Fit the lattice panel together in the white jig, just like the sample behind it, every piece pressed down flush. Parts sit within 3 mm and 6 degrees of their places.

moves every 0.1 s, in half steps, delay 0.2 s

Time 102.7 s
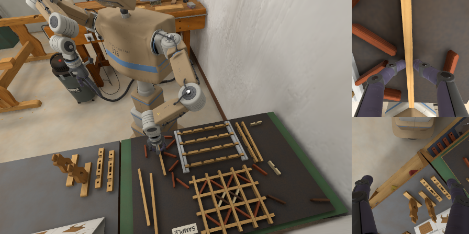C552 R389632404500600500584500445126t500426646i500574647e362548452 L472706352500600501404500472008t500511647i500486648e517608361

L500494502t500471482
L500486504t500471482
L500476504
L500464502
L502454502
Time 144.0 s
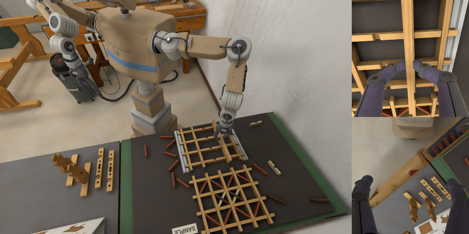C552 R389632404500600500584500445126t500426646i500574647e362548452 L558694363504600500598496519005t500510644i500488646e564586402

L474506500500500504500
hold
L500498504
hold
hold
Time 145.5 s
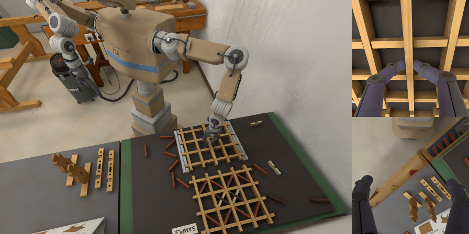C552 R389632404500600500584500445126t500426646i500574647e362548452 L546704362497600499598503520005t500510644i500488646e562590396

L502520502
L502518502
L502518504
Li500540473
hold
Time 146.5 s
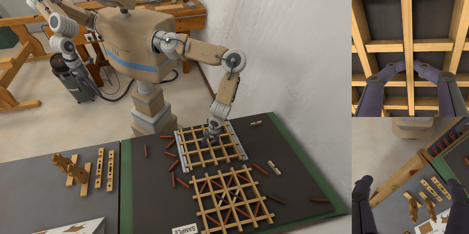C552 R389632404500600500584500445126t500426646i500574647e362548451 L546707363497600499598504520005t500510644i500488645e561592394

L500488504t500504500i500497500
L500476504
L498468502
L496466500e509494515
L486462495498508500500t500502500e505498512
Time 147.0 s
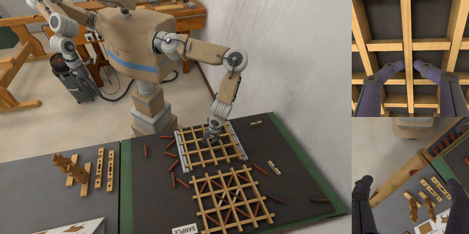C552 R389632404500600500584500445126t500426646i500574647e362548452 L546706363497600499598504520014t500514644i500484646e561591395

L469462486498518498500t500504501i500499500
L442472469500532498500i500498501
L416482451500544498500t500503501
L397492438500550496500t500502501
L393496435500552496500
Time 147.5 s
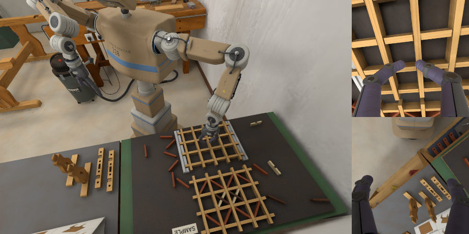C552 R389632404500600500584500445126t500426646i500574647e362548452 L537697357497600498600503502019t500518645i500482646e560592392

L387496433500554496500i500499500
L387498435500556496500
L394508440500552498500e406530424
L408518447498548498500e409524439
L431518458498538498500
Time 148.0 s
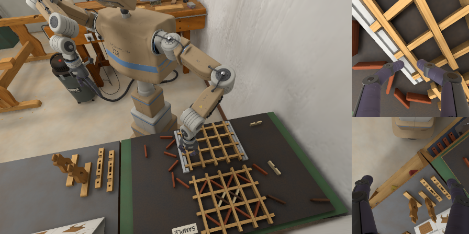C552 R389632404500600500584500445126t500426646i500574647e362548452 L511697341499600500591500459021t500519646i500481646e544602375

L458514479498524498500
L481506490498512500500
L494500500
hold
hold
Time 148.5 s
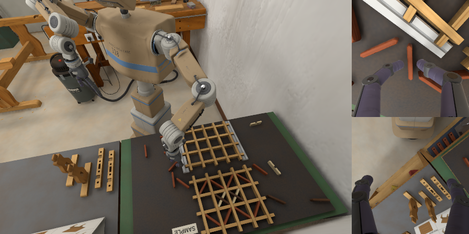C552 R389632404500600500584500445126t500426646i500574647e362548452 L495701331501600500575499434022t500519646i500481646e528606365

hold
hold
L502498504
L504498502
hold
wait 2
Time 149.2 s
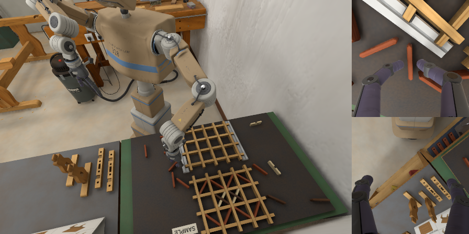C552 R389632404500600500584500445126t500426646i500574647e362548452 L495701331500600500575499434022t500519646i500481646e528606365

L498514504t500495500i500505500
L496530506
L496522504t500495500
L498506504t500495500i500505500
Lt500495500i500505500
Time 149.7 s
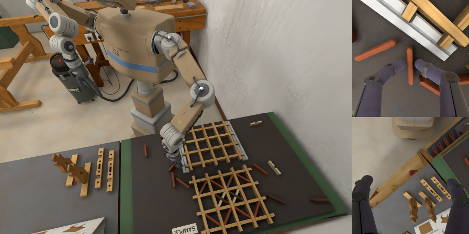C552 R389632404500600500584500445126t500426646i500574647e362548452 L495706332501600500575499434013t500515646i500485646e527609365

L500496504t500495500i500505500
Lt500495498i500507497
L500494502t500484492i500523488
L500486502t500475485i500537476
L500476502t500472482i500540472
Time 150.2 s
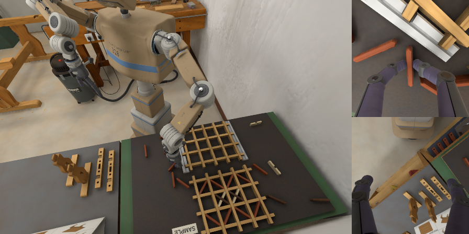C552 R389632404500600500584500445126t500426646i500574647e362548452 L495706332500600500575499434006t500511646i500488647e527609365

L500464504i500540472
L500456504500502500500
L508452505500512500500
L515456507502526500500
L533470513502548500500
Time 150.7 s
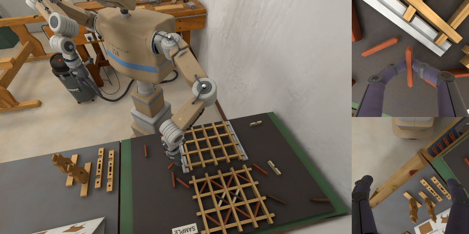C552 R389632404500600500584500445126t500426646i500574647e362548452 L495699332500600499574499433003t500509645i500489646e529606365

L549482516500570500500
L559492519500580500500
L565496519500586498500
L567496519500586498500
L567498519500586500500
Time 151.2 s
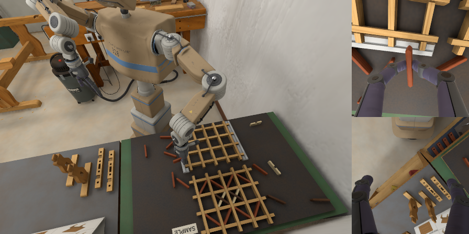C552 R389632404500600500584500445126t500426646i500574647e362548452 L508694335500600500521500402003t500509645i500489646e540601371

L563504519500584500500
L555508518500580500500
L539512513500562500500
L523512508498538500500
L511506507498518500500
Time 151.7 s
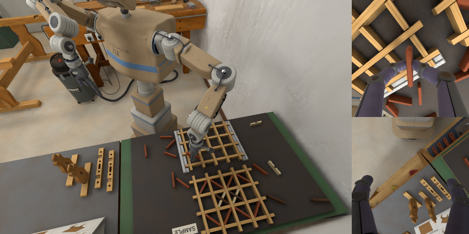C552 R389632404500600500584500445126t500426646i500574647e362548452 L523695338500600500455500410003t500509645i500489646e547599377

hold
hold
L500496502500500500500
hold
hold
hold
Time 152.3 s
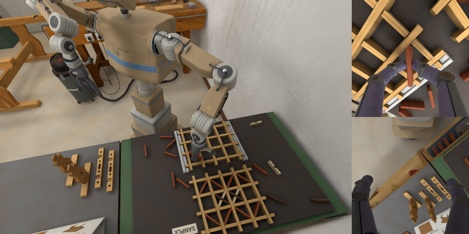C552 R389632404500600500584500445126t500426646i500574647e362548452 L525697339500600500445500417003t500509645i500489646e549599379

hold
L498496504
L496496502
L498496502
hold
L500496504
hold
L498500504496500494500
L496506506487498481500
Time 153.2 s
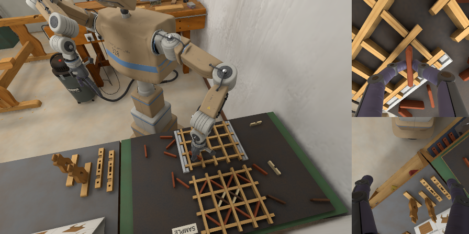C552 R389632404500600500584500445126t500426646i500574647e362548452 L525697339500600500445500417003t500509645i500489646e549599379

L496508506486498479500
L498508504
L498508504
L496504506
L498506504504500504500t500474484i500541471
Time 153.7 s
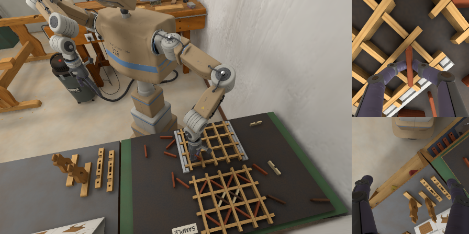C552 R389632404500600500584500445126t500426646i500574647e362548452 L525699339511599493446500416003t500509645i500489646e547600377

L502514502509500515500
L504514500509500517500
hold
hold
hold
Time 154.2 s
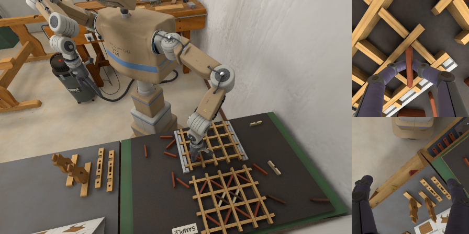C552 R389632404500600500584500445126t500426646i500574647e362548452 L525702339503600498446500416003t500508645i500489646e547601377

hold
L500498504t500486493i500523488
Lt500499500i500501500
L500496504t500502500i500498500
L500494504500498500500t500504500i500496500
L500482504500488500500t500511500i500490500
L498468504500472500500t500520500i500483500
L496466504500446502500t500516500i500487500
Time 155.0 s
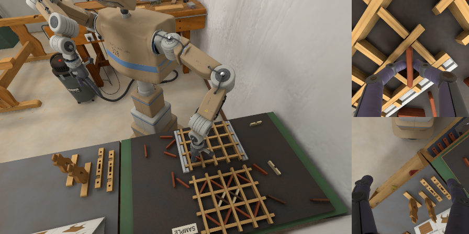C552 R389632404500600500584500445126t500426646i500574647e362548452 L525701339503600498449500414014t500514645i500484646e548600378

L496476506500426502500t500509500
L496488504500414502500t500502501
L498494504500410502500
L496496506500408502500
L496496506500408502500
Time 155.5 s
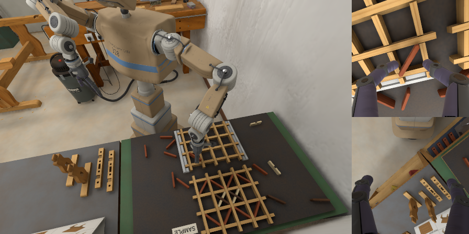C552 R389632404500600500584500445126t500426646i500574647e362548452 L524696340502600499513499401042t500530646i500471646e549599379

L496496506500410502500
L498498506500416502500e496496494
L498500504500436502500
L496504502500458502500
L500512504502478500500
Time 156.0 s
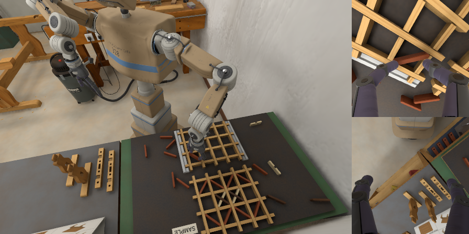C552 R389632404500600500584500445126t500426646i500574647e362548452 L523697340501600500575499433042t500530646i500471646e549599379

L500516504
L500520504
L502526504i500499501
L504526506t500499500
L504526506i500499502
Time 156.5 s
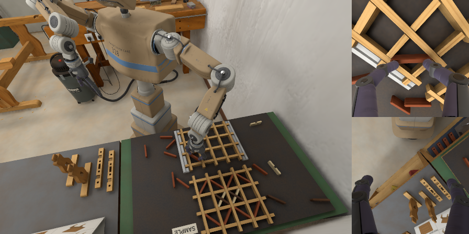C552 R389632404500600500584500445126t500426646i500574647e362548451 L523700340500600501583500445042t500530646i500472645e547600377

L504518506
L502508506
L502486506i500499502
L502464506
L500464504
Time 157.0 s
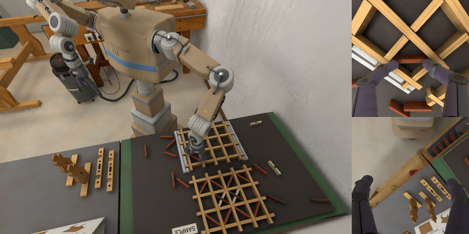C552 R389632404500600500584500445126t500426646i500574647e362548451 L523702340500600501583500445041t500530646i500472646e547601377

Li500501499
L498492504
hold
L500496500500498500500t500495500i500506500
L494492494498488500500
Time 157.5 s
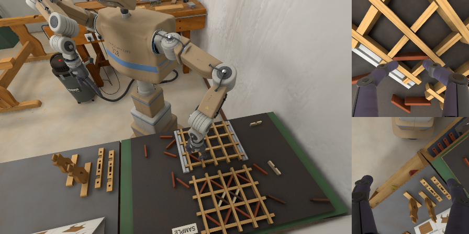C552 R389632404500600500584500445126t500426646i500574647e362548452 L523698340500600501583500444041t500529646i500471647e548599378

L487486485498472502500t500495500
L478488468496448504500t500495500i500506500
L470494451496428506500t500497499i500505498
L463496439496414506500t500488496i500518493
L459496435495410508500t500496499i500507498
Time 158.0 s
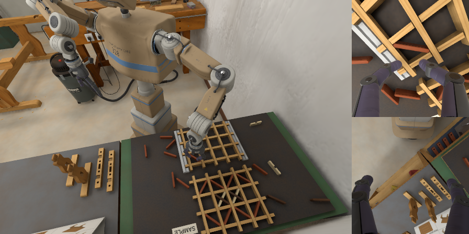C552 R389632404500600500584500445126t500426646i500574647e362548452 L520696335499600498595501470027t500522646i500478647e547600377

L457496432495408510500t500490497i500514495
L459498435495410512500t500504502i500492503
L461504437495410512500i500491503
L464512443497416512500i500490504e438520471
L473516460497438508500
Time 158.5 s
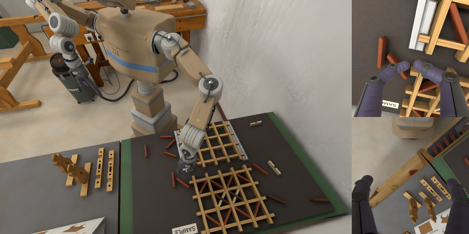C552 R389632404500600500584500445126t500426646i500574647e362548452 L508697315493599492582510556015t500517645i500486645e531606367

L484512477498460506500
L492506493498480502500
hold
L500496504500500500500
hold
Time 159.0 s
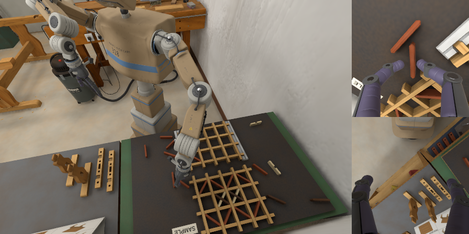C552 R389632404500600500584500445126t500426646i500574647e362548452 L504700308492599488558514580021t500519646i500481646e524609364

hold
L500520506t500496500i500505500
L502540506
L502530506t500496500i500505500
Lt500496500i500505500
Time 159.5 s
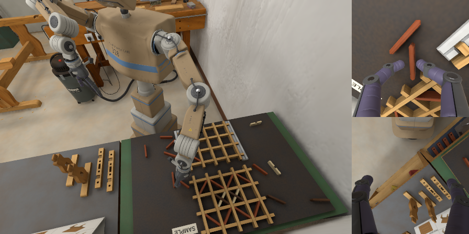C552 R389632404500600500584500445126t500426646i500574647e362548452 L504704308492599489558513580017t500517646i500483647e523610364

Lt500496500i500505500
L500496506t500496500i500505500
Lt500501500i500501500
L498494504t500490495i500516492
L498486504t500479489i500531481
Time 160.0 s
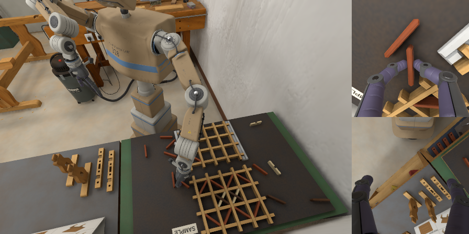C552 R389632404500600500584500445126t500426646i500574647e362548452 L504706308492599489558514580008t500513646i500488647e521612364

L498476504t500471483i500540472
L500464506i500538473
L501454508
L509452515500512496500i500539473
L520456526498528494500
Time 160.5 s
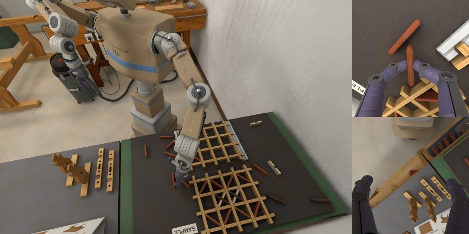C552 R389632404500600500584500445126t500426646i500574647e362548452 L504701308492599489558514580003t500510645i500491645e523610364

L541472545501552492500
L561484565501572490500
L574492578503584488500
L578496584503590488500
L578496584505590490500
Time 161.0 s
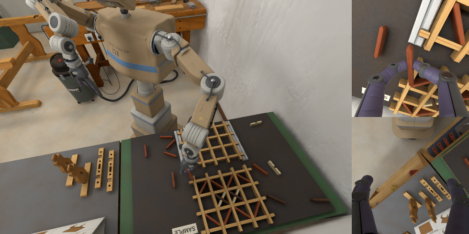C552 R389632404500600500584500445126t500426646i500574647e362548452 L515694319495599491587509548003t500510645i500491646e536603369

L581498587505592490500
L574502578505588492500
L569510572507584492500
L550512554506564494500
L529512534504540496500
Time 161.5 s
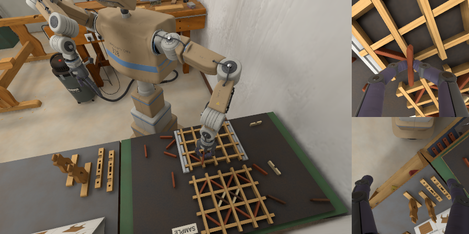C552 R389632404500600500584500445126t500426646i500574647e362548452 L537695342500600498592500461003t500510645i500491646e555596385

L513506517502520498500
hold
hold
hold
L500500502502500506500
L500502500503500512500
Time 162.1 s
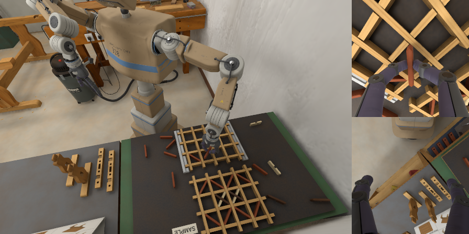C552 R389632404500600500584500445126t500426646i500574647e362548452 L542697346501600500583499445003t500510645i500491646e556595387

L500504500505500508500
L498504500506500500500
L498506502
L498506502
L498504502
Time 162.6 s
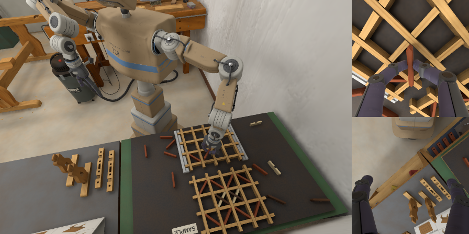C552 R389632404500600500584500445126t500426646i500574647e362548452 L541699346496600504583506445003t500510645i500491646e555596386

L498504500
L500510500498500500500
L500514502
L500510502
L498506502498500502500
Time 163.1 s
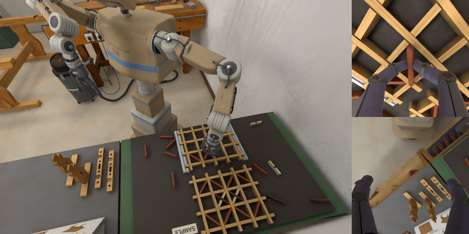C552 R389632404500600500584500445126t500426646i500574647e362548452 L541702345496600504583505445003t500510644i500490645e554598384

hold
hold
L498500502t500480489i500531481
L500496502t500493497i500512495
L500496502498500500500t500501500i500499500
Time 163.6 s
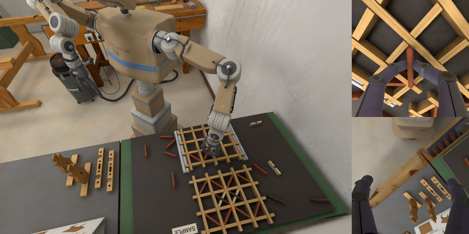C552 R389632404500600500584500445126t500426646i500574647e362548451 L541702345495600503583505445003t500510644i500490645e554598385

L498494502498498500500t500503500i500497500
L498480502500486500500t500505500i500496500
L498466502500470498500t500518501i500482500
L498464502500446498500t500517501
L498472502502426498500t500512501i500488501
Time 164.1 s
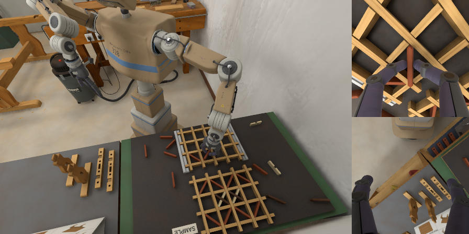C552 R389632404500600500584500445126t500426646i500574647e362548452 L541701345495600502585505448010t500513645i500487646e555597386

L496484502502414496500t500503500i500495500
L496492500502406496500
L496498500500408496500
L496498500500406498500
L496496502500408498500
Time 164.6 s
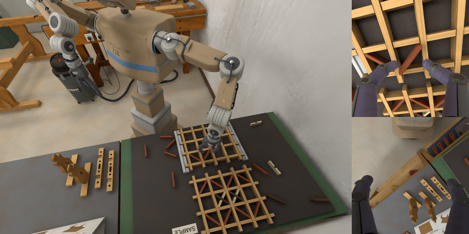C552 R389632404500600500584500445126t500426646i500574647e362548452 L541695344497600501599502512041t500529646i500471646e556595387

L498496502500416498500
L498500500498434498500
L498506500498456500500
L498512502500478500500
L500518504
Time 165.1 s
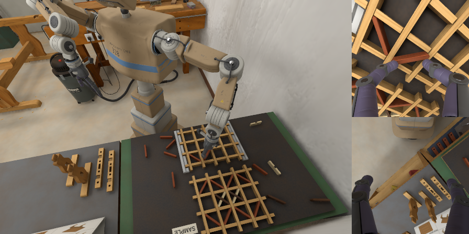C552 R389632404500600500584500445126t500426646i500574647e362548452 L540696344500600499560501580042t500529646i500471646e556595386

L500522504
L500522504i500500501
L500526504i500500501
L500528504t500497500i500505500
L500522504t500493499i500510498
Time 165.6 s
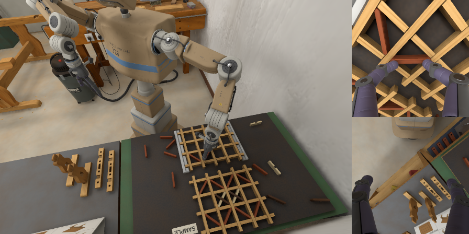C552 R389632404500600500584500445126t500426646i500574647e362548452 L540701344500600499555501584042t500529645i500471646e554597385

L500508504t500492498i500513497
L498484504i500511498
L496460500t500497500i500503500
L500462502t500507502i500489503
hold
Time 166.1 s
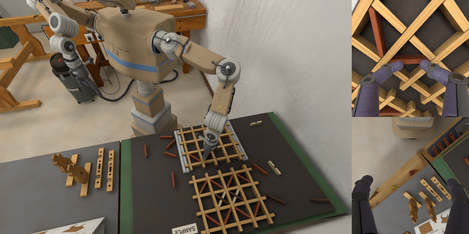C552 R390632403500600500584500445126t500426646i500574647e362548451 L540701344500600500555500583023t500522644i500482644e555597385

Li500491502
hold
L498496502t500495500i500505500
L486492495500506500500t500490500i500505500
L471488486500516500500t500496500i500505500
